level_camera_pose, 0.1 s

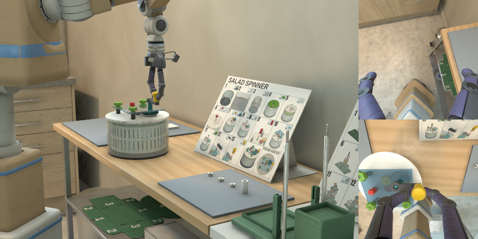R -79 284 1749, -1 100 0, 45 0 -89, 15, tips 0 -16 145, 0 16 146. L -639 250 2000, -16 89 43, 94 0 35, 126, tips 0 95 133, 0 -94 134. Base. Camera 500, 0 21 98, 100 1 0
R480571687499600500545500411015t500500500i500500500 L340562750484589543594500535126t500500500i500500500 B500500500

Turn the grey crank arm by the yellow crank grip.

R481571688500600500550501413000t500513495i500478491 Li500499499
